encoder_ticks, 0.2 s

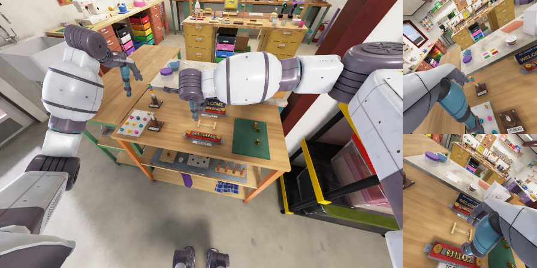R joints 108 23 -101 110 -129 90 -73, 674 47 1009, -1 0 -100, 96 -29 0, 56, tips 21 20 153, 34 96 154, 10 96 154. L joints 57 38 -10 103 38 -96 16, 763 381 1098, 0 0 -100, -100 0 0, 119, tips 21 13 152, 30 -130 154, 6 -130 154. Torso joints 513. Base. Camera 168 5 1477, 62 4 -79, 6 -100 0
3280,2314,896,3297,577,3070,1220,56,21,20,153,34,96,154,10,96,154,2698,2479,1934,3216,2478,959,2226,119,21,13,152,30,-130,154,6,-130,154,513,0,0,2048

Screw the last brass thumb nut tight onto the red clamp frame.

done
